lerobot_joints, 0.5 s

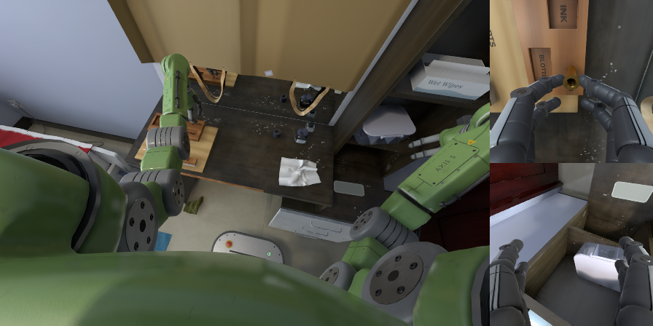R joints 32 -8 72 69 129 125 -1, 512 -504 295, 39 -39 -84, -11 88 -46, 126, tips 18 -74 147, 18 74 147, -18 74 147, -18 -74 147. L joints 19 33 25 41 42 -122 -158, 614 376 90, 0 0 -100, 100 -3 0, 16, tips 19 15 148, 18 -16 148, -18 -23 146, -18 23 147. Torso joints 705. Base. Camera 95 14 772, 44 10 -89, 22 -98 0
{"right_j1.pos": 32.3, "right_j2.pos": -7.7, "right_j3.pos": 71.7, "right_j4.pos": 69.1, "right_j5.pos": 129.3, "right_j6.pos": 124.8, "right_j7.pos": -1.1, "right_grip.pos": 100, "right_thumb_x.pos": 18.4, "right_thumb_y.pos": -73.9, "right_thumb_z.pos": 146.7, "right_index_x.pos": 18.4, "right_index_y.pos": 73.7, "right_index_z.pos": 146.7, "right_middle_x.pos": -18.4, "right_middle_y.pos": 73.6, "right_middle_z.pos": 146.7, "right_ring_x.pos": -18.4, "right_ring_y.pos": -73.7, "right_ring_z.pos": 146.7, "left_j1.pos": 18.6, "left_j2.pos": 32.8, "left_j3.pos": 25.4, "left_j4.pos": 40.6, "left_j5.pos": 42.2, "left_j6.pos": -122.0, "left_j7.pos": -158.0, "left_grip.pos": 13, "left_thumb_x.pos": 18.6, "left_thumb_y.pos": 15.5, "left_thumb_z.pos": 147.6, "left_index_x.pos": 18.4, "left_index_y.pos": -16.5, "left_index_z.pos": 148.1, "left_middle_x.pos": -18.4, "left_middle_y.pos": -23.1, "left_middle_z.pos": 146.5, "left_ring_x.pos": -18.4, "left_ring_y.pos": 23.1, "left_ring_z.pos": 146.5, "t1.pos": 705.4, "forward.pos": 0.0, "left.pos": 0.0, "turn_left.pos": 0.0}

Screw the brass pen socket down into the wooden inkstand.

{"right_j1.pos": 32.3, "right_j2.pos": -7.7, "right_j3.pos": 71.7, "right_j4.pos": 69.1, "right_j5.pos": 129.3, "right_j6.pos": 124.8, "right_j7.pos": -1.1, "right_grip.pos": 100, "right_thumb_x.pos": 18.4, "right_thumb_y.pos": -73.8, "right_thumb_z.pos": 146.7, "right_index_x.pos": 18.4, "right_index_y.pos": 73.6, "right_index_z.pos": 146.7, "right_middle_x.pos": -18.4, "right_middle_y.pos": 73.6, "right_middle_z.pos": 146.7, "right_ring_x.pos": -18.4, "right_ring_y.pos": -73.6, "right_ring_z.pos": 146.7, "left_j1.pos": 18.5, "left_j2.pos": 36.0, "left_j3.pos": 26.0, "left_j4.pos": 33.7, "left_j5.pos": 39.6, "left_j6.pos": -117.6, "left_j7.pos": -126.7, "left_grip.pos": 25, "left_thumb_x.pos": 18.4, "left_thumb_y.pos": 24.4, "left_thumb_z.pos": 147.0, "left_index_x.pos": 18.4, "left_index_y.pos": -24.4, "left_index_z.pos": 147.4, "left_middle_x.pos": -18.4, "left_middle_y.pos": -28.2, "left_middle_z.pos": 146.5, "left_ring_x.pos": -18.4, "left_ring_y.pos": 28.1, "left_ring_z.pos": 146.6, "t1.pos": 705.4, "forward.pos": 0.0, "left.pos": 0.0, "turn_left.pos": 0.0}
